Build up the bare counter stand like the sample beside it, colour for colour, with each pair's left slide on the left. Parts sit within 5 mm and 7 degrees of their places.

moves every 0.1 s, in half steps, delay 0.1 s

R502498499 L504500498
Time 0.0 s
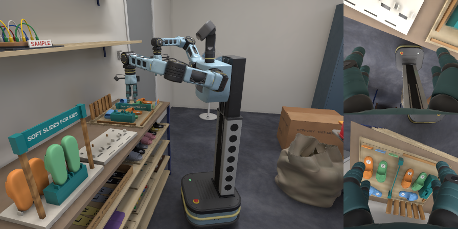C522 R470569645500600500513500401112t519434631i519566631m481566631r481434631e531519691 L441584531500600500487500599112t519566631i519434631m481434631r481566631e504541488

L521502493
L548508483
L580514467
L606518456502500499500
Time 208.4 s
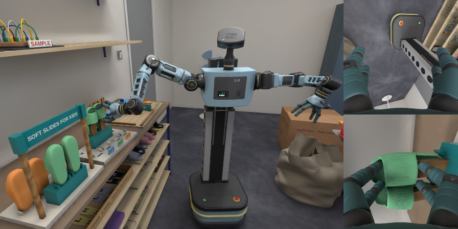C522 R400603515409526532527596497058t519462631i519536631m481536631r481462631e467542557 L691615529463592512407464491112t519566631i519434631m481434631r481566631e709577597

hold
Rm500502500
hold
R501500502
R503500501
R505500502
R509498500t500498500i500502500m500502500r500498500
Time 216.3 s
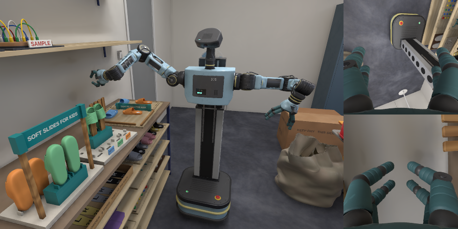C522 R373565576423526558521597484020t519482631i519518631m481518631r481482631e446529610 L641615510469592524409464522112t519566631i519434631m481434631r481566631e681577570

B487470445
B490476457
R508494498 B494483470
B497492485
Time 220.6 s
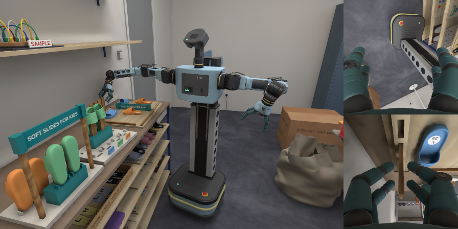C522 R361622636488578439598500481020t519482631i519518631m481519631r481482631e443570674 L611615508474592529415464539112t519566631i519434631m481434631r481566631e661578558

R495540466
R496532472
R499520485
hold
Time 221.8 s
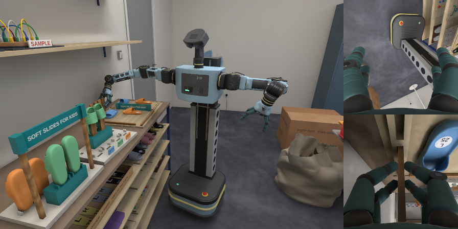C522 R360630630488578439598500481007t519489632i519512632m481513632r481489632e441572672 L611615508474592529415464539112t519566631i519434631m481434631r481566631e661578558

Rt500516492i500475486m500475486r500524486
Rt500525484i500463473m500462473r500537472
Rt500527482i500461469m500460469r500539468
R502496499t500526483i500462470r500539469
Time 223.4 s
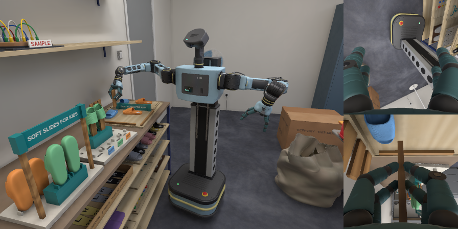C522 R392608608487579440598501480003t519491630i519510631m481510631r481491631e461562685 L611615508474592529415464539112t519566631i519434631m481434631r481566631e661577558

R589474387e493474492
R584476383499500498500e479472486
R579480379e462472477
R577482378e449476469
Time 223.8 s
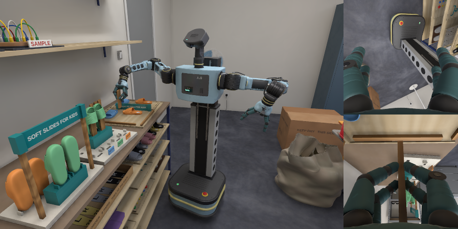C522 R407604589487579441598501480003t519491630i519510631m481510631r481491631e459557683 L611615508474592529415464539112t519566631i519434631m481434631r481566631e661577558

R572484374497500499500e432482455
R568486371497502499500e416494443
R565488369e403510428
R561490366497502499500
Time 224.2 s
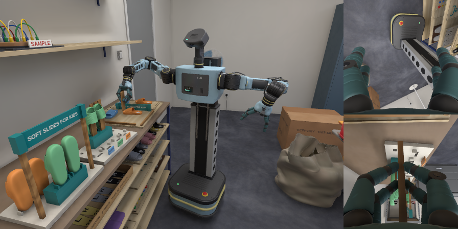C522 R418602568487580441598501479003t519491630i519510631m481510631r481491631e446555674 L611615508474592529415464539112t519566631i519434631m481434631r481566631e661577558

R557492366497502499500
R553492364
R547494362497504499500
R543496362
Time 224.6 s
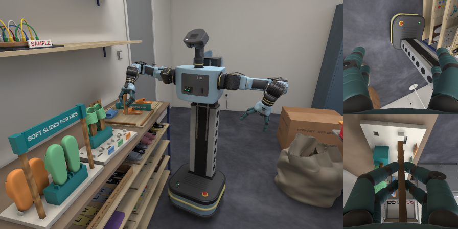C522 R427601546486580441598501478003t519491630i519510631m481510631r481491631e428567654 L611615508474592529415464539112t519566631i519434631m481434631r481566631e661577558

R538500361497504499500e447604328
R535502360497504499500
R530504360498504501500
R525506359498504501500
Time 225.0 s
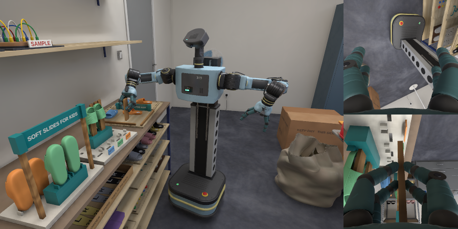C522 R432601525486579441597499476003t519491630i519510631m481510631r481491631e421580632 L611615507474592529415464539112t519566631i519434631m481434631r481566631e661577558

R516510359499504503500t500524486i500461470m500461469
R509514358498504501500
R496520361499504503500
R485526365498504501500
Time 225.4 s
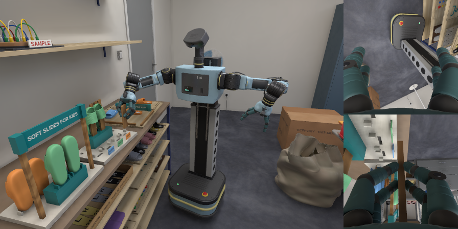C522 R434604499484580442596499474003t519491630i519510631m481510631r481491631e426587600 L611615507474592529415464539112t519566631i519434631m481434631r481566631e661577558

R465534373497504504500
R444540382496504502500
R420546405497504504500
R401552429
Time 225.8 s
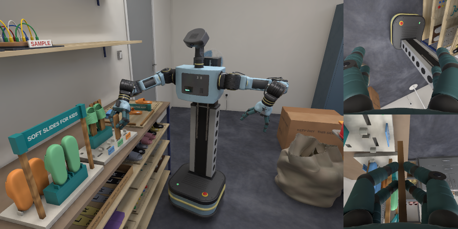C522 R428609480483580442596499472003t519491630i519510631m481510631r481491631e432587587 L611615507474592529415464539112t519566631i519434631m481434631r481566631e661577558

R385556461499504503500
R383556487
R410560502
R445562508
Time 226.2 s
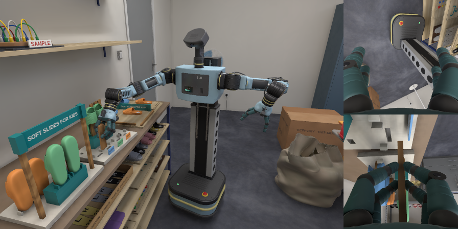C522 R409619473482580442595500470003t519491630i519510631m481510631r481491631e438585578 L611615507474592529415464539112t519566631i519434631m481434631r481566631e661577559

R476548506
hold
hold
hold
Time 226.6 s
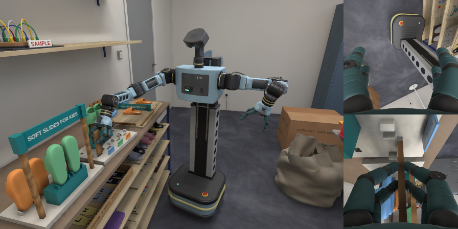C522 R406625473482579442595500470003t519491630i519510631m481510631r481491631e439587578 L611615508474592529415464539112t519566631i519434631m481434631r481566631e661577559

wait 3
R500498504
R498498505
hold
hold
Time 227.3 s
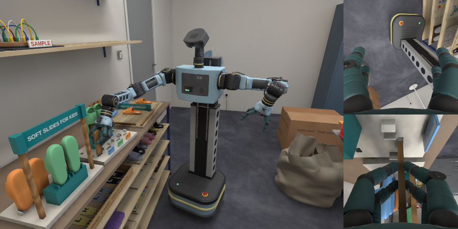C522 R406626473481579442595500470003t519491630i519510631m481510631r481491631e439587579 L611615508474592529415464539112t519566631i519434631m481434631r481566631e661577558

R500500504
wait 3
R499498503496498497500
R498500501495496496500
R498504501495496496500
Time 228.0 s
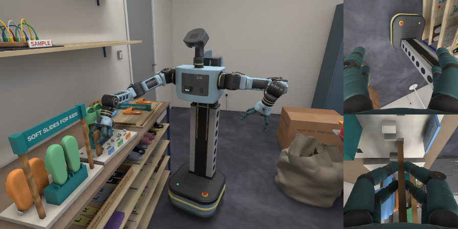C522 R406626473482579441595499470003t519491630i519510631m481510631r481491631e438588579 L611615507474592529415464539112t519566631i519434631m481434631r481566631e661577558

R498508501
R501512502
R501514502
R500514504i500461469m500460468
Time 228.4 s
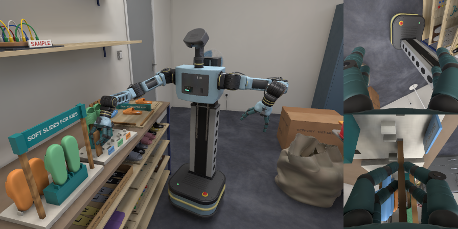C522 R406627473484578440596498472003t519491630i519510631m481510631r481491631e438588579 L611615508474592529415464539112t519566631i519434631m481434631r481566631e661577558

R500514504
R499518503
R499522503
R498500501500500500500
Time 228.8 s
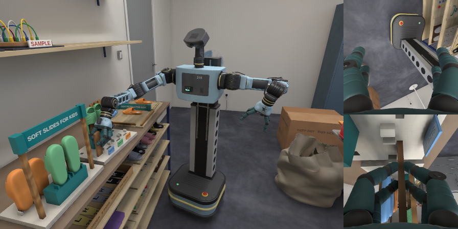C522 R406628473484578439596498472003t519491630i519510630m481510631r481491631e439589579 L611615508474592529415464539112t519566631i519434631m481434631r481566631e661577558

hold
hold
hold
hold
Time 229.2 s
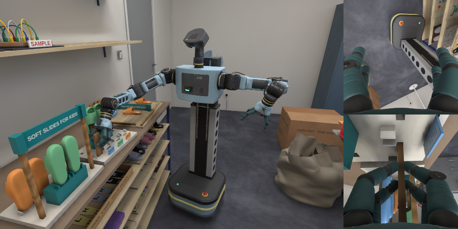C522 R406629473484578440596498472003t519491630i519510630m481510631r481491631e438589579 L611615507474592529415464539112t519566631i519434631m481434631r481566631e661577558

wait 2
R501498502
R502502504500500500500
R502508504
R499512503
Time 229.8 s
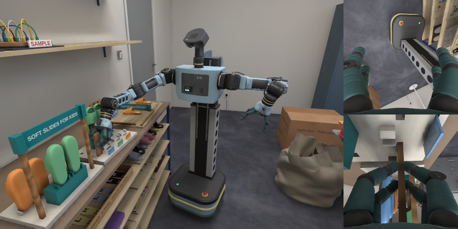C522 R406629473484578440596498472003t519491630i519510630m481510631r481491631e439589579 L611615508474592529415464539112t519566631i519434631m481434631r481566631e661577559

R499518503
R499522503
R499524503
hold
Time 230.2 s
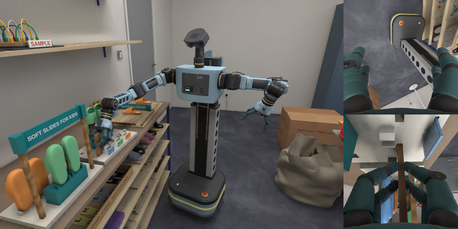C522 R406630473484578439596498472003t519491630i519510630m481510631r481491631e439590579 L611615508474592529415464539112t519566631i519434631m481434631r481566631e661577558

hold
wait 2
R499512503
R498516501
R498518501
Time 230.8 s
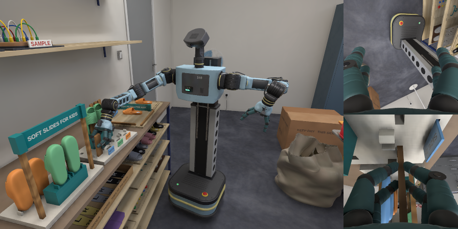C522 R406631473484578439596498472003t519491630i519510630m481510631r481491631e439590579 L611615508474592529415464539112t519566631i519434631m481434631r481566631e661577558

hold
Rt500523487m500460467r500538469
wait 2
R497510504
R497504504
R497498504499500498500
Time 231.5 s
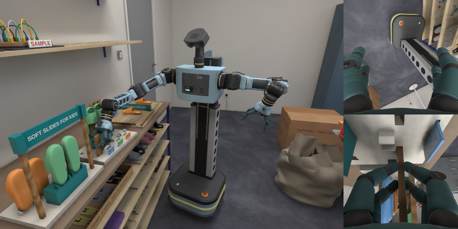C522 R406631473484578439596498472003t518491630i519510630m481510631r481491631e439590579 L611615508474592529415464539112t519566631i519434631m481434631r481566631e661577558

R497494504t500518491i500469479m500468478r500531479
R499492503t500506498i500488495m500488495r500512495
Rt500499500i500501500m500501500r500499500
Rt500497500i500503500m500503500r500497500
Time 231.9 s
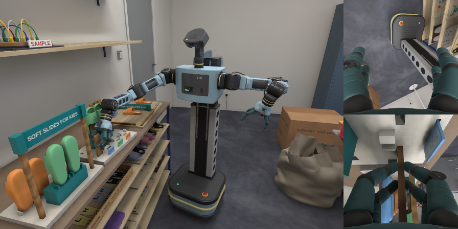C522 R406631473484578439596497472004t519490630i519511631m481511631r481490631e439590579 L611615507474592529415464539112t519566631i519434631m481434631r481566631e661577558

Rt500495500i500505500m500505500r500495500
Rt500494500i500506500m500506500r500493500
R500500504t500494500
Rt500497500i500503500m500503500
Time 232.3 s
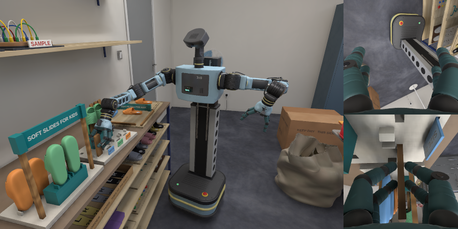C522 R406630473484578439596497472013t519485630i519515631m481515631r481486631e439590580 L611615508474592529415464539112t519566631i519434631m481434631r481566631e661577558

R499498507m500501500
R502482517
R508462532t500500501
R511446544
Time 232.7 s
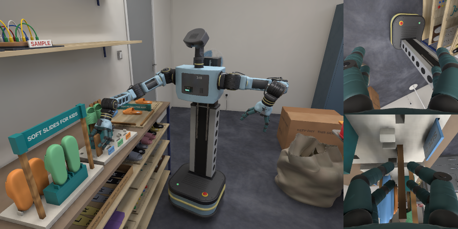C522 R406629474484578439596497472019t519482630i519518631m481518631r481482631e436590582 L611615507474592529415464539112t519566631i519434631m481434631r481566631e661577558

R515438551t500499500
R523428558500498500500
R535418563
R551412572
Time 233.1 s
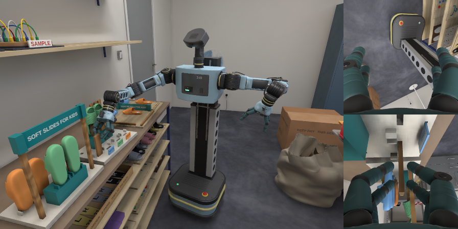C522 R409618482484577439596498472020t519481631i519518631m481518631r481482631e430589592 L611615508474592529415464539112t519566631i519434631m481434631r481566631e661577558

R560414584
R552426604502498499500
R534440620
R514454634502496499500
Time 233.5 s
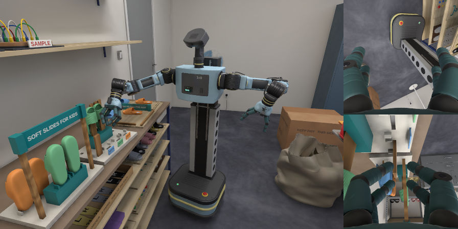C522 R417606494484577439596498472020t519481631i519518631m481518631r481482631e426588601 L611615508474592529415464539112t519566631i519434631m481434631r481566631e661577558

R499462640
R489472643503496501500
R481476645
R477482645503496501500
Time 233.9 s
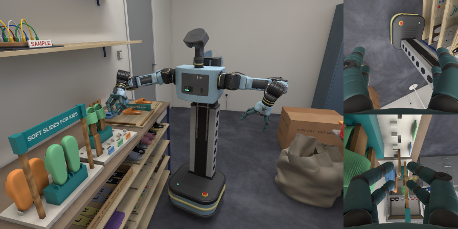C522 R418599516484577438596498473020t519481631i519518631m481518631r481482631e421584622 L611615508474592529415464539112t519566631i519434631m481434631r481566631e661577558

R472484643
R466488642502496499500
R462490642e574384647
R459494641502496499500
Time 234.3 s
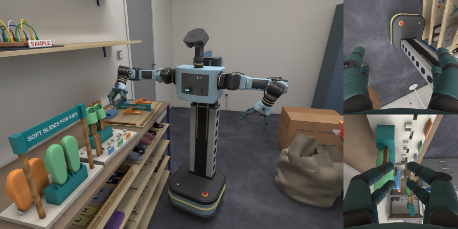C522 R413597540485577438597499475020t519481631i519518631m481518631r481482631e425570648 L611615508474592529415464539112t519566631i519434631m481434631r481566631e661577558

R454494641502498499500
R452498641502498499500
R446500639
R444504638502498499500
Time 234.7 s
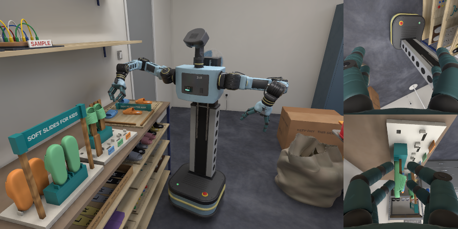C522 R405596565486578439597499477020t519481631i519518631m481518631r481482631e443553671 L611615508474592529415464539112t519566631i519434631m481434631r481566631e661577558

R440508636e567506555
R439512634e553516542
R435514631501498502500e544522535
R433518631e532522526
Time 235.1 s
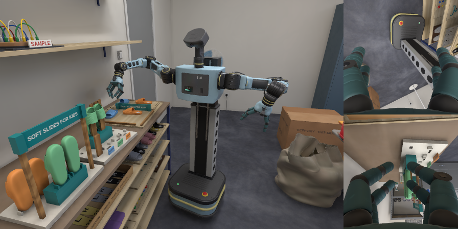C522 R396597587487578439598499478020t519481631i519518631m481518631r481482631e453555679 L611615508474592529415464539112t519566631i519434631m481434631r481566631e661577558

R429522628501498502500
R424526624503498501500
R420530619
R413538612503498501500
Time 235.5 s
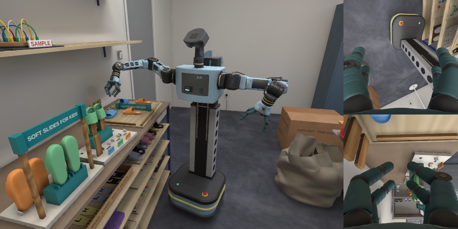C522 R384601608488578439598499480020t519481631i519518631m481518631r481482631e455559681 L611615508474592529415464539112t519566631i519434631m481434631r481566631e661577558

R408546603
R401556586
R400564567503500501500
R417566532
